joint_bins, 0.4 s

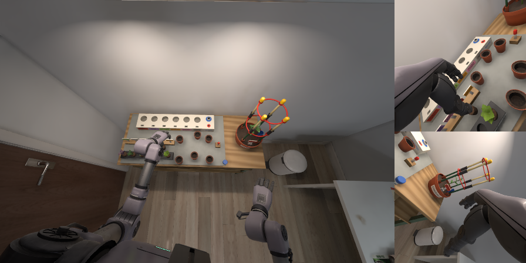R joints -43 22 133 150 47 -160, 280 -313 290, 24 -51 -83, 97 11 21, 96, tips 15 -12 123, 26 105 124, 5 106 125, -16 106 122, -40 102 103. L joints -8 5 102 11 -57 -11, 434 281 220, 0 0 -100, -98 17 0, 66, tips 15 -6 125, 24 -87 126, 5 -88 125, -14 -88 122, -37 -88 109. Torso joints 794. Base. Camera 217 14 1043, 38 9 -92, 23 -97 0

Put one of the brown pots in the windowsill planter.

127 128 128 127 128 129 255 128 128 128 128 128 128 128 128 128 128 128 128 128 128 128 127 128 129 128 128 128 176 128 128 128 128 128 128 128 128 128 128 128 128 128 128 128 128 179 139 99
